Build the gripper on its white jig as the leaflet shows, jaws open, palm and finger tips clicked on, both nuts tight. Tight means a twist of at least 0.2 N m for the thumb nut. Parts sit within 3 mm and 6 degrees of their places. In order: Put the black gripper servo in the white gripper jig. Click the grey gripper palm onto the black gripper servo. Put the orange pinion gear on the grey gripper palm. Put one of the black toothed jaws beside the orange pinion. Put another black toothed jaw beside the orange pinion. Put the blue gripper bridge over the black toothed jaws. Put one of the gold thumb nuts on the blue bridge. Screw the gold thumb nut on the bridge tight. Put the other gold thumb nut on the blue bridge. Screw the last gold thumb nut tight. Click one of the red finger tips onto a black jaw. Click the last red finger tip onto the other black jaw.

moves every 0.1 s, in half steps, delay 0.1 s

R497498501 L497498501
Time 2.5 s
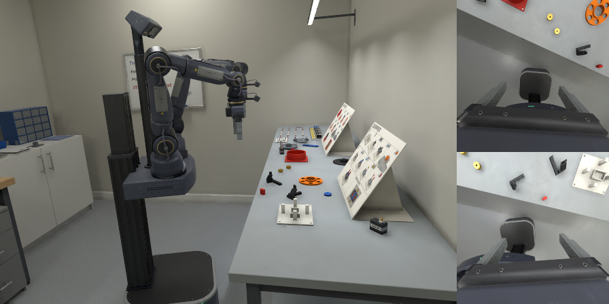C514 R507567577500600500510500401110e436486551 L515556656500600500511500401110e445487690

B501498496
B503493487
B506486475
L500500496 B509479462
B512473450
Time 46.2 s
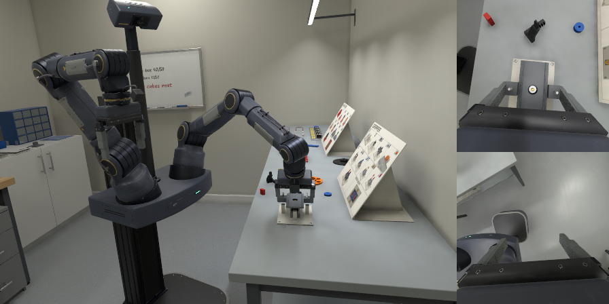C514 R429549456500600500448500415110e366491502 L554615512509591542598500479103e509528546

L499508502500500500500
L498508504
L498508504e507506504
L501506503
L501506503
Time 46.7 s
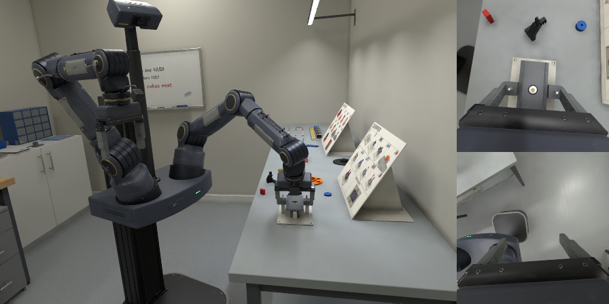C514 R429549456500600500448500415110e366491502 L554618512509590542598500480103e510529546

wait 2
L499506502
L499510502
L499516502
L499518502
L499520502
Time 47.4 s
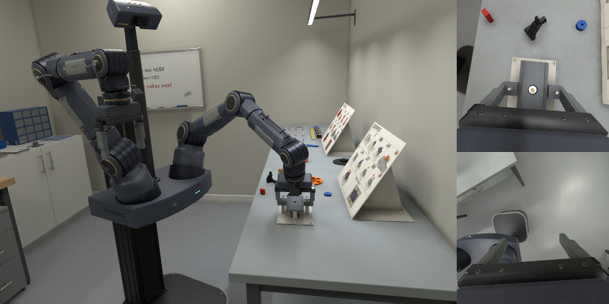C514 R429549456500600500448500415110e366491502 L554618512509590542598500480103e510530546

hold
L499520502
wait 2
L499510502
L498502504500500500510
L498500504
hold
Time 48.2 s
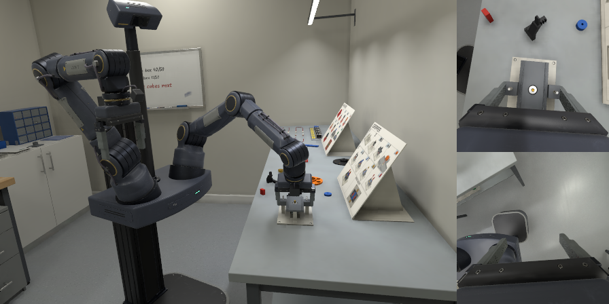C514 R429549456500600500448500415110e366491502 L554618512509590542598500480103e510530546

hold
L499498502
hold
hold
hold
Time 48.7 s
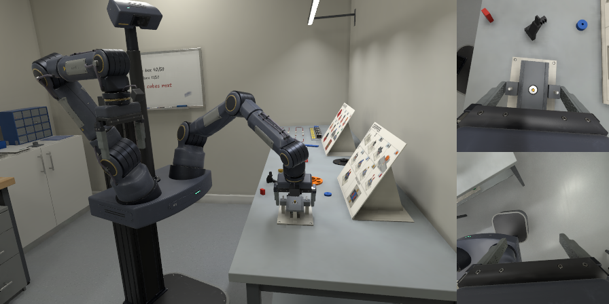C514 R429549456500600500448500415110e366491502 L554618512509590542598500480110e510530546

L501470503
L501442507
L509426530496504500500
L520434558492510503500
L532452586489512503500
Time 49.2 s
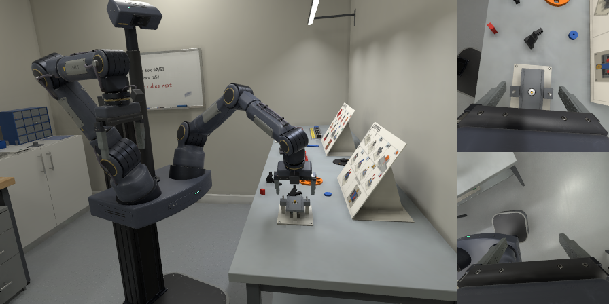C514 R429549456500600500448500415110e366491502 L555607516510591540597500478110e509523550

L538468605489514503460e514438598
L539480615489514503460
L539482615489514503460
L539482615488514505460
L541480616488514505464
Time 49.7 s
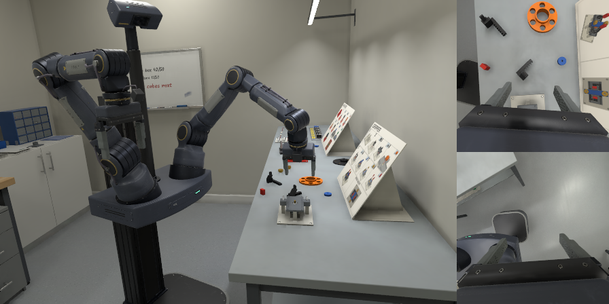C514 R429549456500600500448500415110e366491502 L565600543511595529594500465082e511508574

L537482607491512504500
L531482595492510503500
L526486576492508503500
L520490560495508502500
L509494534
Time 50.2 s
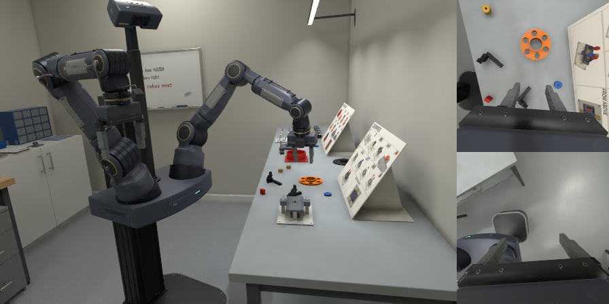C514 R429549456500600500448500415110e366491502 L574596568510597520590500456053e511502593

L502496513
hold
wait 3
L496500498499500502500
hold
hold
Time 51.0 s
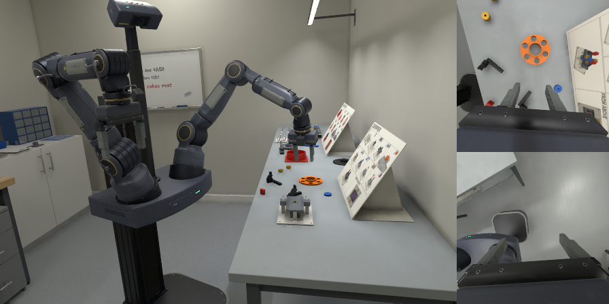C514 R429549456500600500448500415110e366491502 L575595570510598520589500455053e511502596

hold
B499503498
B498510493
B495522486
B493533479
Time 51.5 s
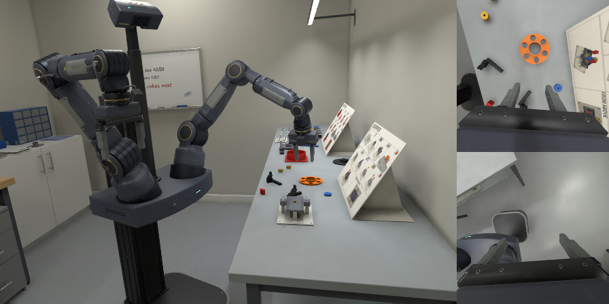C514 R428549458500600500446500416110e366491504 L576595570510598520588500453053e512502597

B491544472
B489553466
B488559462
B487565459
B487566458
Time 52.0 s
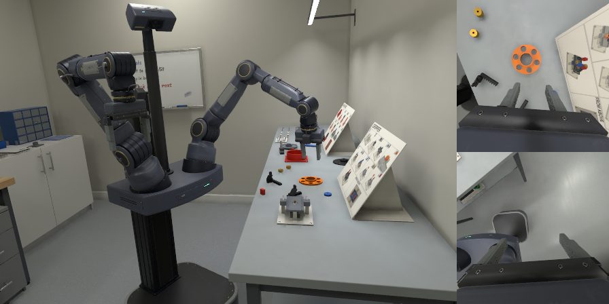C514 R426549482500600500437500422110e368491532 L586595577512598518583500444053e523502609

B487567457
B488564458
B489559462
B490551467
B491543473
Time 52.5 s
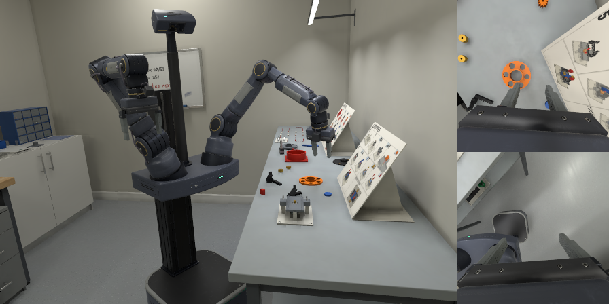C514 R427549513500600500426500432110e377491571 L599595583514598516573500432053e542502624

B493533479
B495522486
hold
hold
hold
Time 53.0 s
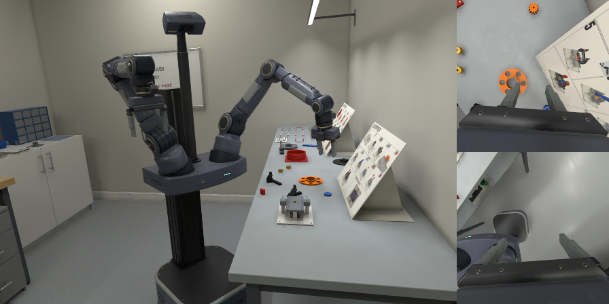C514 R429549525500600500423500437110e383491589 L604595585515598515569500428053e551502630

hold
hold
hold
hold
hold
L509504530499504502500
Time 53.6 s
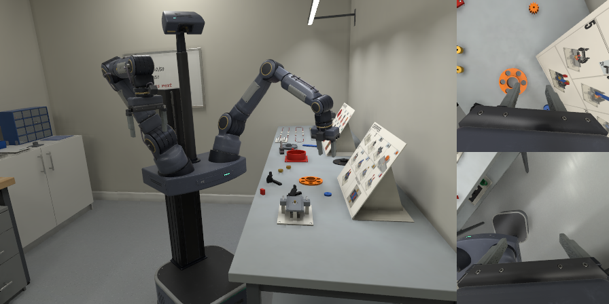C514 R428549524500600500423500436110e383491588 L604595585515598515569500428053e551502630

L520510562496506503500
L530518594493508505500
L535520611494512508500
L539522620494514508500
L540524622494514508500
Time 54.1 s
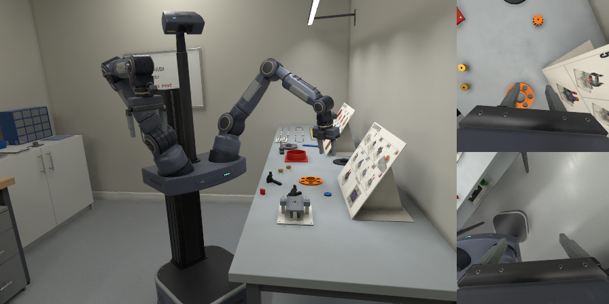C514 R428549524500600500423500436110e383491588 L610599602512599511565500424053e552500640

L545524621494512508500
L555522615494512508500
L579516582494514508500
L602514551494514508500
L610520514496512507500
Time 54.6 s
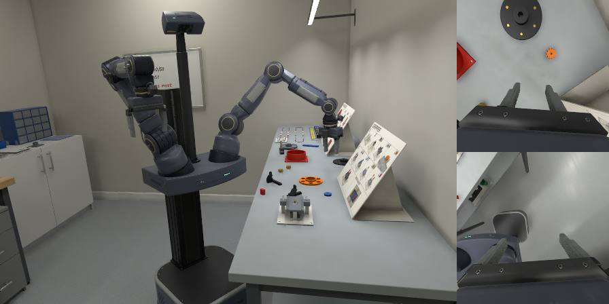C514 R428549524500600500423500437110e383491588 L625605630506600504555500417053e559506653

L597528492497510505500
L562542485497510505500
L527550492496508503500
L505532496497504501500
L498508499
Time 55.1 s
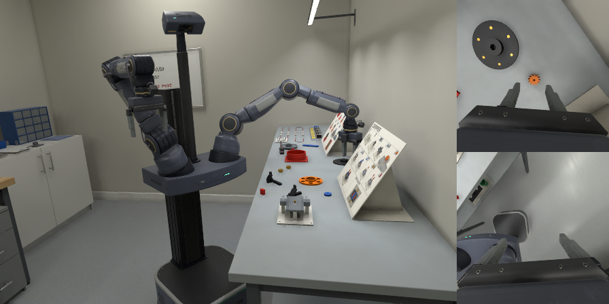C514 R429549524500600500423500436110e383491588 L645614631500600500547500412053e575527649

hold
hold
hold
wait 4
L496516498507518483500e489478503
L496534498515534467500e479462501
